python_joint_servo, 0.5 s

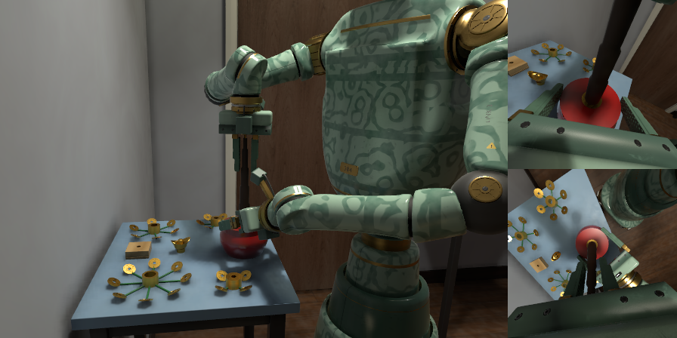R joints 74 25 -76 113 -151 127 162, 388 -71 205, -1 -1 -100, -83 55 0, 25. L joints 37 25 -68 91 -96 37 -73, 390 -69 74, 5 -91 -42, -100 -5 -1, 100. Torso joints 369. Base. Camera 744 632 383, -46 -86 -23, -88 47 2
right.servo_j([1.288, 0.439, -1.332, 1.971, -2.643, 2.215, 2.833])
right.gripper.move(0.025)
left.servo_j([0.646, 0.442, -1.193, 1.581, -1.675, 0.650, -1.279])
left.gripper.move(0.100)
torso.move(0.369)
base.move(0.000, 0.000, 0.000)

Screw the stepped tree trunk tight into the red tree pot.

right.servo_j([1.400, 0.455, -1.457, 1.967, -2.475, 2.045, 2.195])
left.servo_j([0.645, 0.442, -1.194, 1.583, -1.679, 0.646, -1.278])
left.gripper.move(0.095)
